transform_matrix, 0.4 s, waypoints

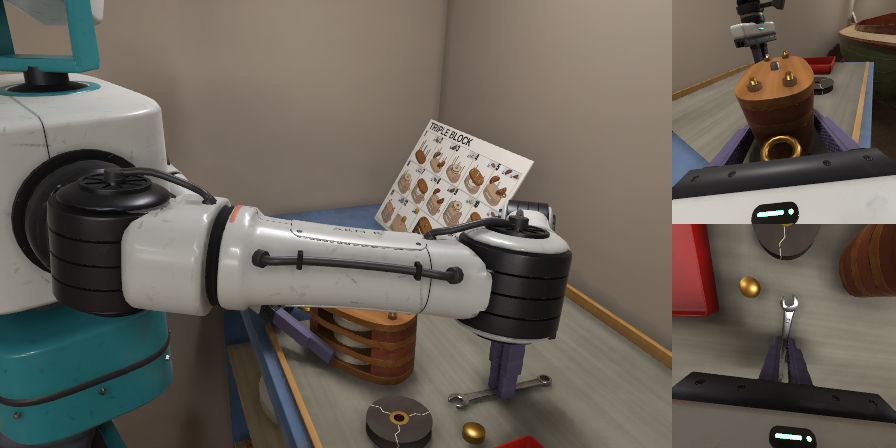R 552 -284 23, 1 0 -100, 35 94 0, 13. L 437 -59 34, 25 -92 -31, -97 -26 0, 98. Base. Camera -59 -652 552, 58 72 -38, 79 -62 1
right matrix: -0.937 0.349 0.009 0.552 0.349 0.937 -0.001 -0.284 -0.009 0.002 -1.000 0.023; gripper: 0.013
left matrix: 0.078 -0.965 0.250 0.437 -0.299 -0.261 -0.918 -0.059 0.951 -0.004 -0.309 0.034; gripper: 0.098
base: 0.000 0.000 0.000

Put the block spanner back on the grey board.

right matrix: -0.935 0.354 -0.002 0.551 0.354 0.935 -0.004 -0.284 0.000 -0.004 -1.000 0.023; gripper: 0.024
left matrix: 0.079 -0.964 0.253 0.438 -0.304 -0.265 -0.915 -0.059 0.949 -0.004 -0.314 0.034; gripper: 0.088
base: -0.001 0.000 0.000
